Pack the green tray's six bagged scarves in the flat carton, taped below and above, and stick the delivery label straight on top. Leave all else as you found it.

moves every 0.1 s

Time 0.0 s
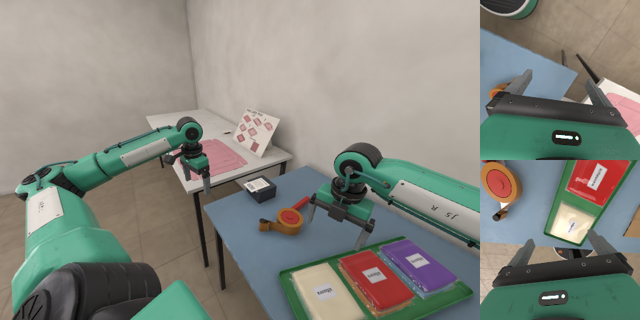C529 R559599325500600500572500431110e616556252 L458601378500600500427500568110e380569334 E543529

R500499498 L500499499
R500497498 L500496499
R500491499e499493501 L500490498e501491501
R500483499e499484501 L500483498e500482501
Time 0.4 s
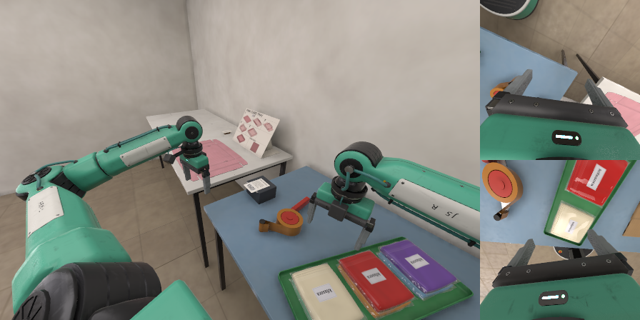C529 R559599325500600500572500431110e616557252 L458600378500600500427500568110e380571334 E543529

R500477498e499479501 L500477498e501478501
R500474498e499478501 L500474498e502478502
R500473499e499477501 L500472499e502477502
R500475499e499477501 L500475499e501476501
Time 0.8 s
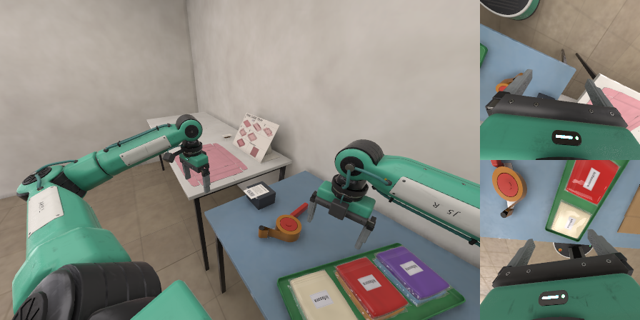C529 R559598325500600500572500431110e616557252 L458599378500600500427500568110e380571335 E543529

R500477499e499478501 L500477498e501476501
R500478498e499479501 L500478498e500476501
R500480498e499481501 L500480498e501478501
R500480498e499482501 L500480498e501480501
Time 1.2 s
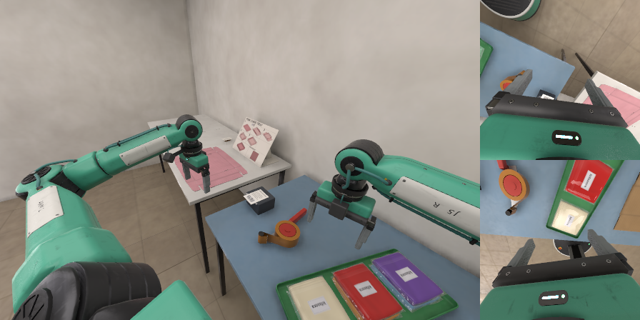C529 R559598325500600500572500431110e616556252 L458599378499600500427500568110e380570334 E543529

R500482499e499483501 L500481499e501481501
R500487499e499486501 L500486499e500482500
Re499493501 Le501488500
hold
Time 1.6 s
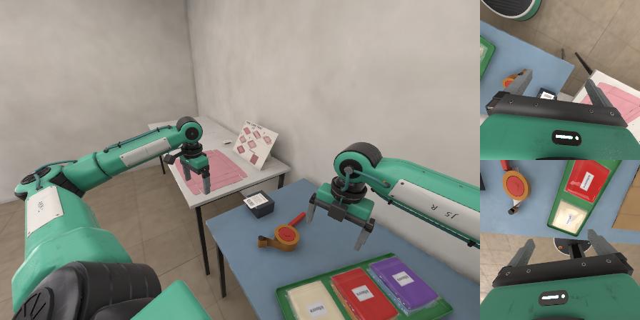C529 R559599325500600500572500431110e616556252 L458601378499600500427500568110e380569334 E543529

hold
hold
hold
R500498498 E497501
E481507
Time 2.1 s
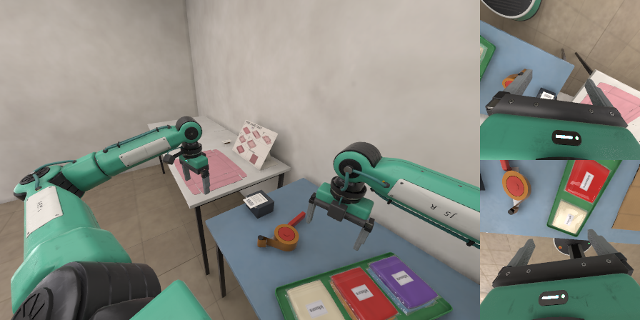C529 R558599325500600500573500431110e616556253 L456601378500600500426500568110e379569333 E543529

E451518
E417531
E387542
E369549
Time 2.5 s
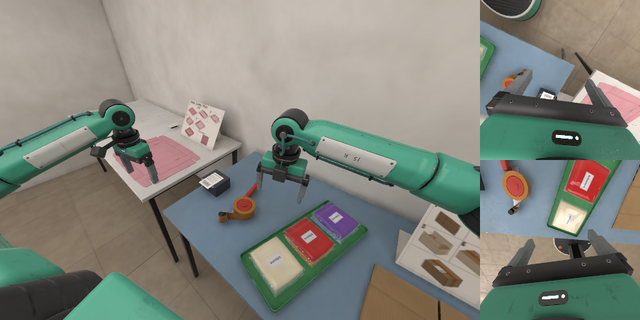C537 R519595342500600500592500461110e598552294 L405597355500600500407500538110e347566286 E522536

E364550
E375546
E401536
E437523
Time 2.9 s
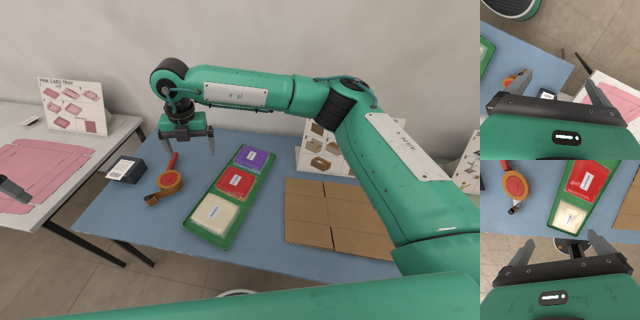C547 R458591339500600500599500511110e550548337 L352592295500600500401500487110e336561207 E493547

hold
hold
hold
hold
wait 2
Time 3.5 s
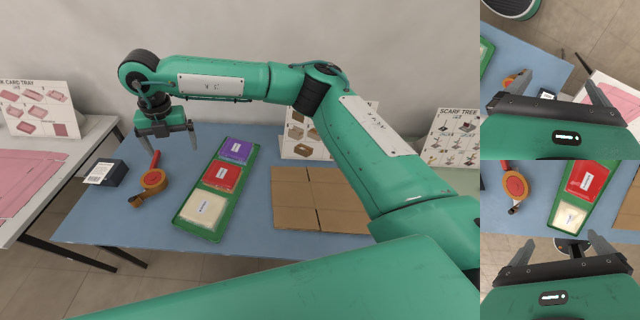C549 R450590337500600500598500519110e542547341 L347592285500600500402500480110e338560196 E489549

R511517511498514502490
R519535523495527504500
R524543529494532505500
R523542529494532505500
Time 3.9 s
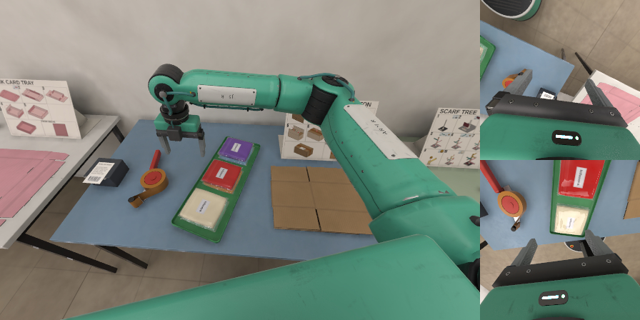C549 R456602345495600495599505487100e552556342 L347592285500600500402500480110e338560196 E489549

R521542528493533505500
R520541527493533504500
R521541528493533504500
R521541528493533505500
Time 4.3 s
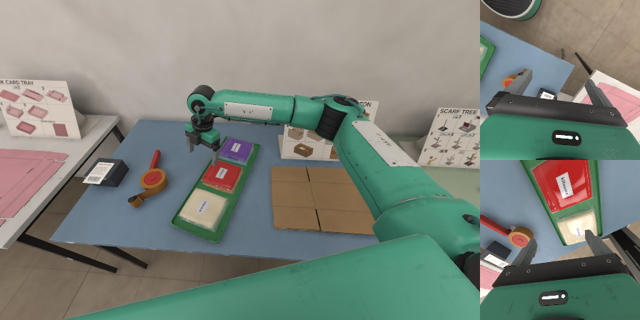C549 R465621358484598490580506440100e564569341 L347592285500600500402500480110e338560196 E489549

R521540528493533505500
R521540528493533505500
R520539528493533506500
R519537527493531505500
